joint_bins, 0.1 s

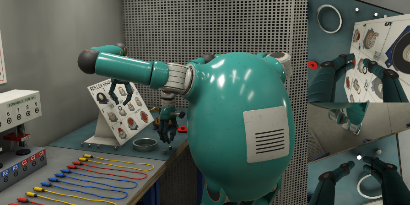R joints 108 -5 -82 95 90 -79 1, 182 201 49, 0 1 -100, -51 86 1, 19, tips 0 -19 145, 12 17 147, -12 18 147. L joints 87 89 -67 111 -77 90 100, 414 341 180, 0 1 -100, 54 84 1, 20, tips 0 19 146, 12 -17 147, -12 -18 147. Torso joints 476. Base. Camera -1209 794 577, 91 -34 -24, -36 -93 -3

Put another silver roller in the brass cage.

128 128 128 130 127 128 130 39 128 128 128 128 128 128 128 128 128 128 128 128 128 128 128 128 40 128 128 128 128 128 128 128 128 128 128 128 128 128
